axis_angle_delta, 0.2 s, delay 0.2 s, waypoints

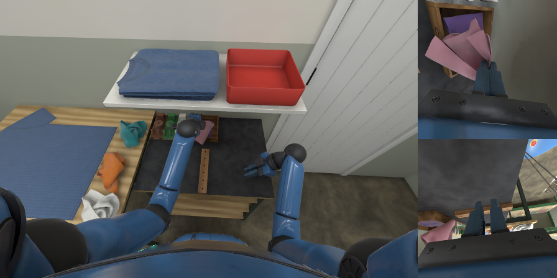R 430 -157 90, 0 60 -80, -100 0 0, 15. L 656 80 167, 76 -10 -64, 64 -9 77, 4. Head 3 54. Camera 103 4 794, 58 3 -81, 5 -100 0

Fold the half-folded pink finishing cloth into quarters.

right position: 0.0 0.0 0.0; rotation: -0.86 -0.36 -0.35 0.2
left position: 1.9 0.5 -0.1; rotation: 0.14 0.02 -0.99 3.4; gripper: 0.0
head: 0.1 0.0
